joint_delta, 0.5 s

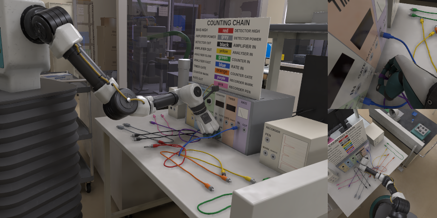R joints 21 31 70 7 -73 124, 520 -550 837, 62 11 -78, -38 -82 -42, 2, tips 19 33 107, 18 57 109, 6 45 62, -11 43 56, -22 42 51. Torso joints 380. Base. Camera -551 -1000 1266, 80 53 -27, 56 -83 3

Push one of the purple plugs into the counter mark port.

R529493461492513487498t500506497i501493496r500500500l501499501 B500500500
